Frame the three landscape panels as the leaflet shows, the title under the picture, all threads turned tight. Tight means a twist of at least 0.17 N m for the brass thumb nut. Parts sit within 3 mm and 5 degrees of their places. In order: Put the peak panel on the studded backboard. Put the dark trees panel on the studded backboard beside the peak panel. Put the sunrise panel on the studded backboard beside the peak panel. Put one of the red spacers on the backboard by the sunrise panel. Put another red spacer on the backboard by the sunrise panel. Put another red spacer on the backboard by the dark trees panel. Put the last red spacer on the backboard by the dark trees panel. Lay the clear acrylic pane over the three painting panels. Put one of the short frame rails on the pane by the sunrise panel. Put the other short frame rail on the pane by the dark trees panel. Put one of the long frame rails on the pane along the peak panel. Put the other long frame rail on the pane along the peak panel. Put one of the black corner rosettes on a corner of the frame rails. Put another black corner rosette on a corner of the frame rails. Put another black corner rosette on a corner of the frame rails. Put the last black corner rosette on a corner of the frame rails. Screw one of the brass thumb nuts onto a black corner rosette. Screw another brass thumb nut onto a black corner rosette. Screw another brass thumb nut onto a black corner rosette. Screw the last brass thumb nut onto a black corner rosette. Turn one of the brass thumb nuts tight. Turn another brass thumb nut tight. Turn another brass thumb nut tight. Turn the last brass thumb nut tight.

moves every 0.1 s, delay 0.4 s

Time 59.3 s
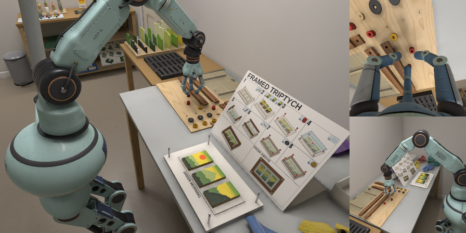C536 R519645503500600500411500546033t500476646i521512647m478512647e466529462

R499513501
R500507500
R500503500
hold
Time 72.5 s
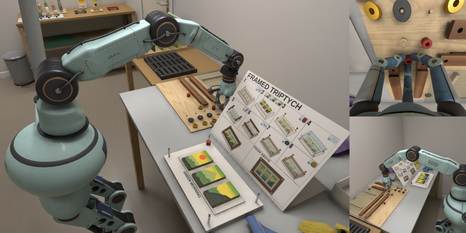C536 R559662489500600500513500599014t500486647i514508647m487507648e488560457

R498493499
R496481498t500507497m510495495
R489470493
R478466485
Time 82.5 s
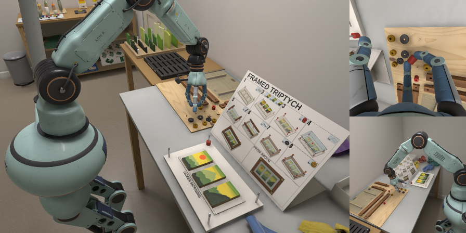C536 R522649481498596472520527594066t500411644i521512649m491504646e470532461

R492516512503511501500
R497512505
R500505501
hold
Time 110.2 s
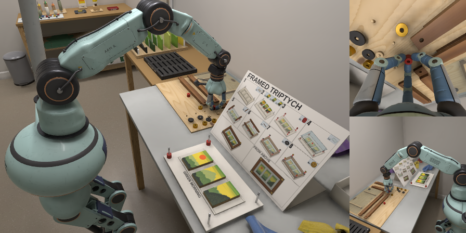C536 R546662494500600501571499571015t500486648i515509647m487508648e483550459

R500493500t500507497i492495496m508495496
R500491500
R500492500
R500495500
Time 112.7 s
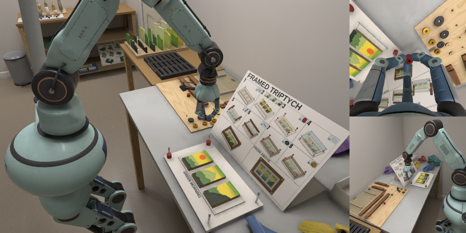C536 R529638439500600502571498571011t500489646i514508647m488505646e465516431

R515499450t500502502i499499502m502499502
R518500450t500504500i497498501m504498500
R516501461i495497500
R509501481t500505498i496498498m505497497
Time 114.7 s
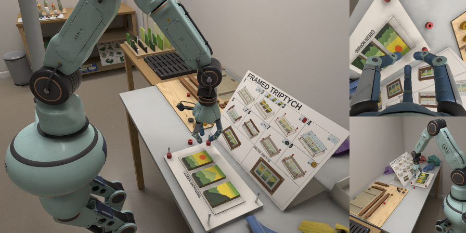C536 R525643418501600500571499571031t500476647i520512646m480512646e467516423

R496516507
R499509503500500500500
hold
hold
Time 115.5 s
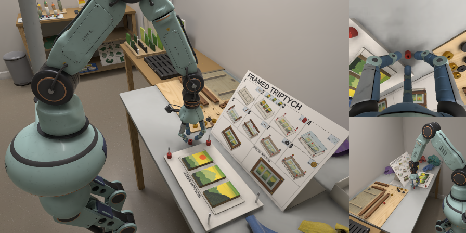C536 R515658434500600500571500571032t500476647i521512646m479512646e471521431

R500509500
R500505500
hold
hold
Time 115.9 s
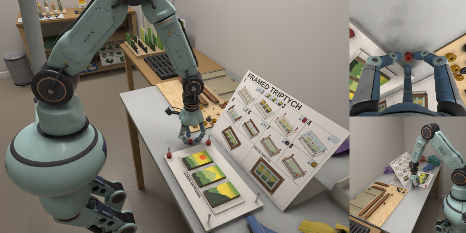C536 R515661434500600500571500570032t500476647i521512646m479512646e473523431

R500500500
hold
Rt500505500i496498500m504498500
hold
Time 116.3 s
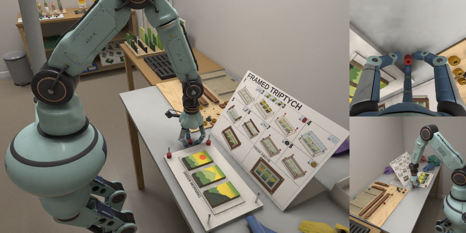C536 R515664434500600500571500571032t500476647i521512646m479512646e475525432

Rt500505500i496498500m504498500
Rt500505500i496498500m504497500
Rt500505500i496498500m504497500
Rt500505500i496497500m504497500
Rt500505500i496497500m504498500
Rt500501500i500499500m501500500
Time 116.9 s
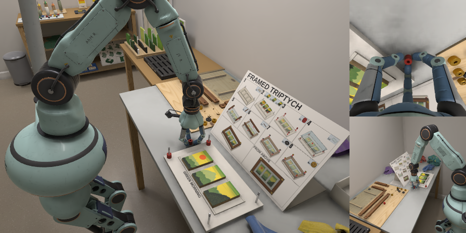C536 R515664434500600500571500571023t500482647i517510646m483510646e475525432

Rt500504498i496497498m505497498
Rt500507496i491495495m508495495
R500500500
R500495500t500506497
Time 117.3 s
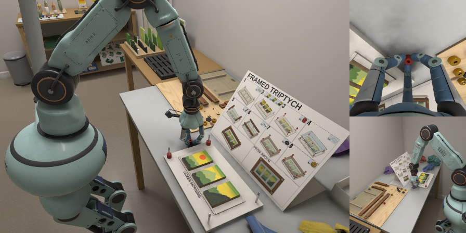C536 R515664434500600500571500571015t500486647i514508647m486508647e475525432

R500491500
R500491500
R501493500
hold
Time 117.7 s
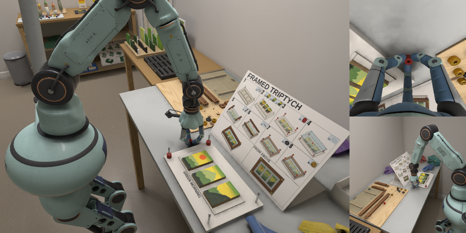C536 R515664434500600500571500571013t500487646i514508646m488507646e475525432

R500499500
hold
hold
R503487494
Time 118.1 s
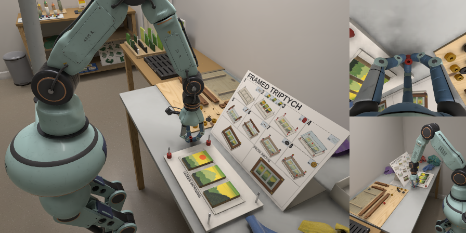C536 R515660434501600500571499571013t500487646i514508646m488507646e472522431

R508475487
R516472476
R523476465
R528480459
R528486457
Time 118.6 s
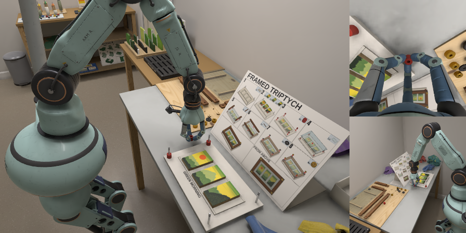C536 R516656433501600500571499571013t500487646i514508646m488507646e471521431

R528489457
R530491456
R529493455
R529495456
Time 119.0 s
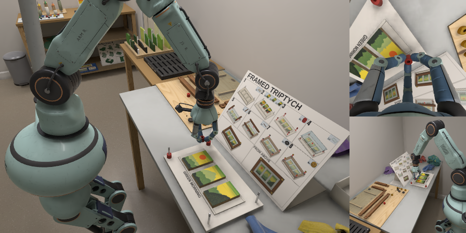C536 R526646417500600501571499571013t500487646i514508646m488507646e469518423

R529496456
R530497455
R529498456
R528500457
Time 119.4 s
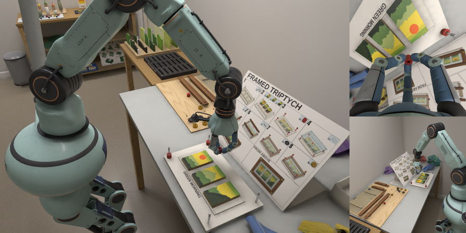C536 R539642398500600501571499571013t500487646i514508646m488507646e474523414

R527501458
R524502463
R518503473i491496495m506497497
R512503483
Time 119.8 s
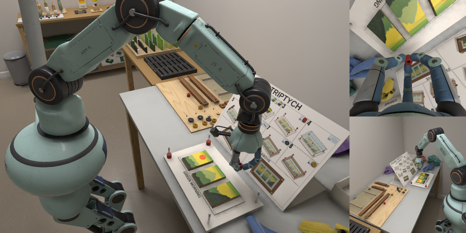C536 R552641378500600501571500571013t500487646i514508646m488507646e481533404

R506502492
R502501497
R500501499
hold
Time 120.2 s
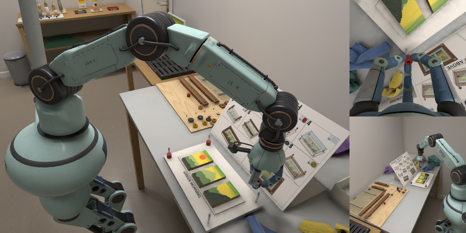C536 R561642364500600501571500571013t500487646i513508646m487507646e487546395

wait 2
R500504501
R501508501
R501510501
R500509500
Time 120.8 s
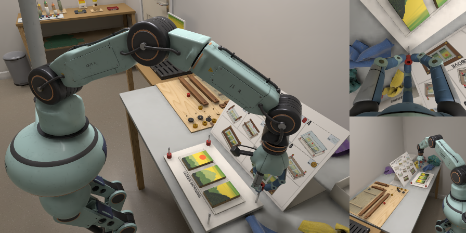C536 R562643362500600500571499571013t500487646i513508646m487507646e487548393

R499508500
R500508500
R500509500
R500510500
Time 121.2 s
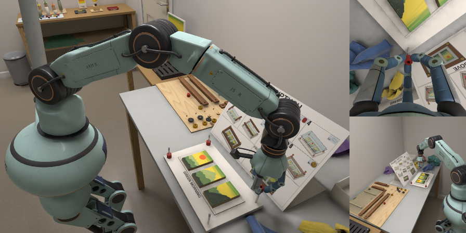C536 R562646363500600500571500571013t500487646i513508646m487507646e488550393

R500507500
R500503500
hold
hold
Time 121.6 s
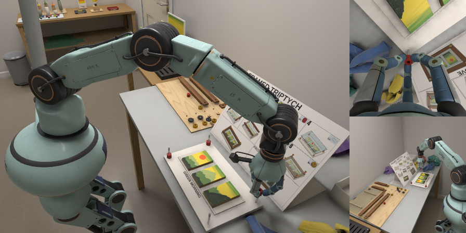C536 R562650363500600500571499571013t500487646i513508646m487507646e489552393

R500506501
R500512501
R500516500
R500517500m508497497
R500513500
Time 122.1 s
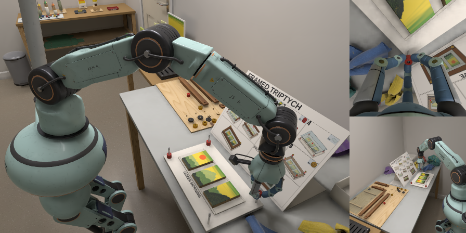C536 R562651363501600500571499571013t500487646i513508646m487507646e489553393

R500509500
R500505501
hold
hold
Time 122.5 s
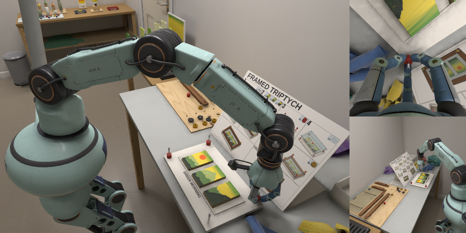C536 R562658363500600500571500571013t500487646i513508646m487507646e490556392

Rt500504498i494496497m506498497
Rt500501499i498499499m502499499
Rt500499500i501501500m499501500
Rt500497500i503502500m497502500
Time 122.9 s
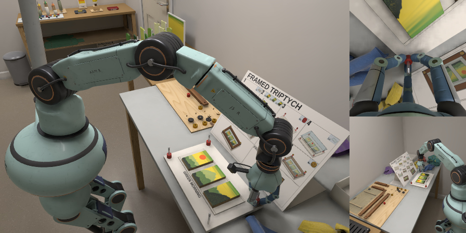C536 R562660363501600500571499571013t500487646i513508646m487508646e491557392

Rt500495500i504503500m496503500
Rt500492500i506503500m494503500
Rt500494500i503501500m496502500
R500500499t500497500i502500501m498501500
R500499499
R500491500
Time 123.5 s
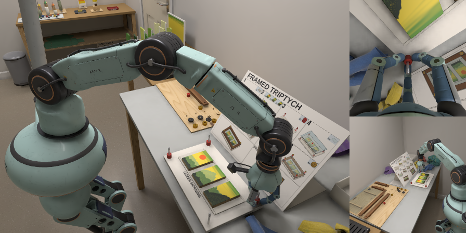C536 R562660363501600500571499571022t500482646i516510646m484510646e491557392

R500482500
R500475500
R500472500
R500477500
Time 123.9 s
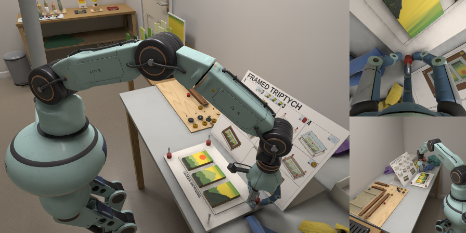C536 R562659363500600500571500571029t500478646i519511647m481511646e491557392

R500484499
R500492499
hold
hold
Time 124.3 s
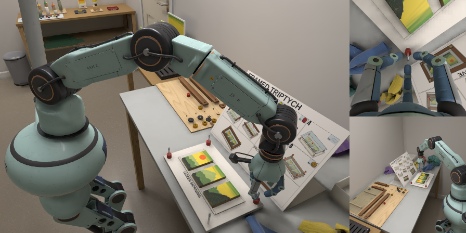C536 R562649363501600500571499571029t500478646i519511647m481511646e489552393

hold
R493498513500501500500t500498500i502501500m499501500
R487497527
R481496539500502500500m499501500
R478497547500503500500
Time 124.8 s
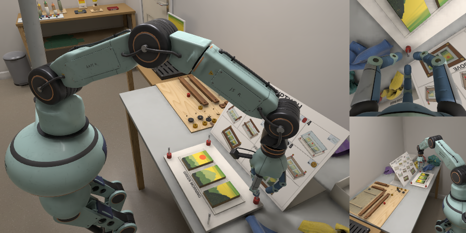C536 R562646363501600500571499571029t500478646i519511647m481511646e488550393

R478498550500503501500
R478499551500503501500
R479499551501503500500
R480499551501504500500
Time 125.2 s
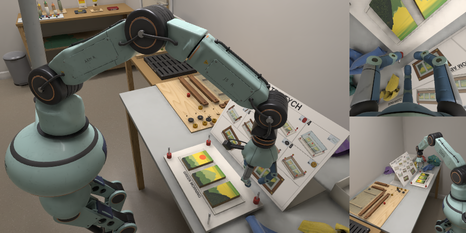C536 R557645373501600500572499569032t500476647i521512647m480512646e485541399

R481500552500504501500
R482500552500503501500
R482500552501503500500
R482501552501503500500
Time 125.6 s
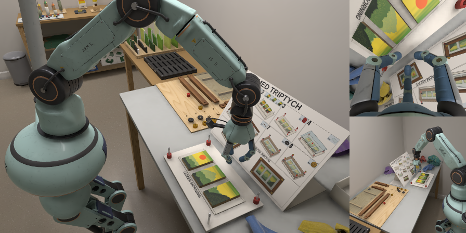C536 R547644395501600500575499566032t500476647i521512647m480512647e479530411

R483501552501503501500
R484501553501503501500
R484502553500503500500
R485502553500504500500
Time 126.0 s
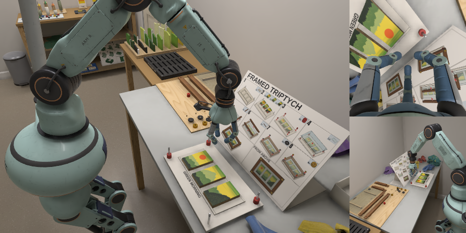C536 R539644418501600500579499561032t500476647i521512647m480512647e474523423

R486502553501504500500
R487502553501503500500
R487502553501503500500
R488503553501503501500
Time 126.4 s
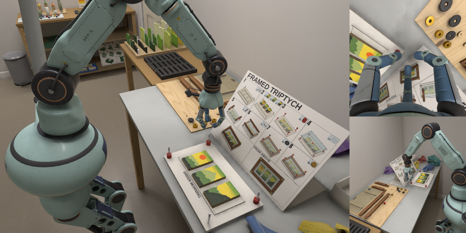C536 R531645442500600500582500557032t500476647i521512647m480512647e471521433

R488504553501503501500
R489505554500503500500
R490505553500503500500
R490505555501503500500
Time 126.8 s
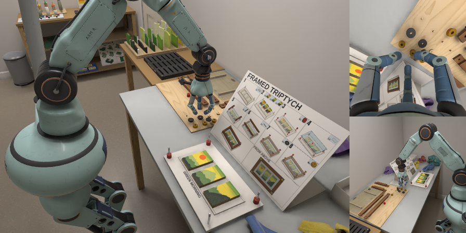C536 R525646465501600500585499553032t500476647i521512647m480512647e468522444

R491506555501504500500
R492508553501504500500
R493510550501503500500
R495511547501502500500
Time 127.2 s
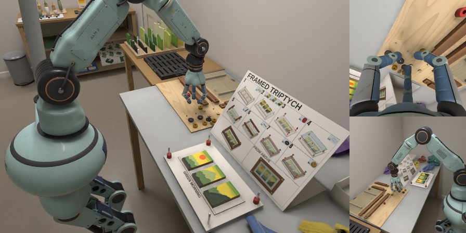C536 R521648489500600500587500549032t500476647i521512647m480512647e467526455

R497512535501502500500
R498513522
R499508510
R500503503
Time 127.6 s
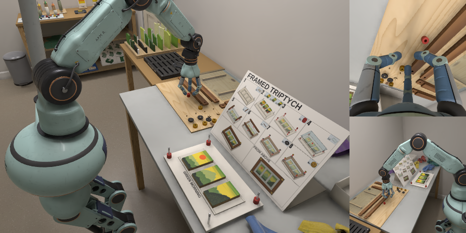C536 R517651513500600500590500544032t500476647i521512647m480512647e467534467

R500501500500500500500
hold
hold
R500504499
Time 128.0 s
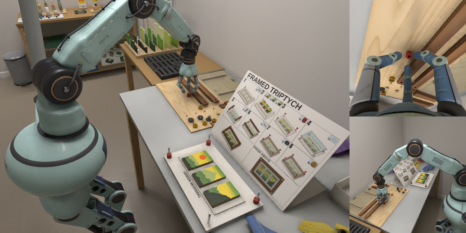C536 R516655524500600501591500542032t500476647i521512647m480512647e467541474

R500509499
R500512499
R500512500
R500509500
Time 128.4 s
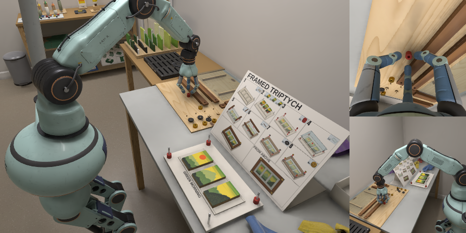C536 R516656524500600500591500542032t500476647i521512647m480512647e468541474

R500506500
hold
hold
hold
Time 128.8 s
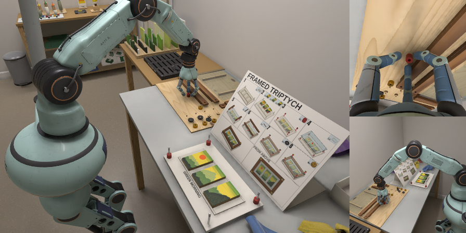C536 R516660523500600500591500542032t500476647i521512647m480512647e469544475

Rt500505500i495497500m504497500
hold
Rt500505500i495497500m504497500
Rt500505500i495497500m504498500
Rt500505500i495497500m504498500
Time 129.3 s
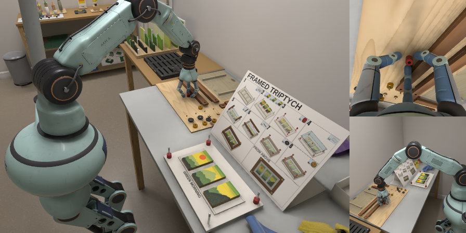C536 R516662523500600500591500542032t500476647i521512647m480512647e469545475

Rt500505500i495497500m504498500
Rt500505500i499500499m501500500
Rt500501500i498499499m501499499
Rt500503498i493496497m506497497
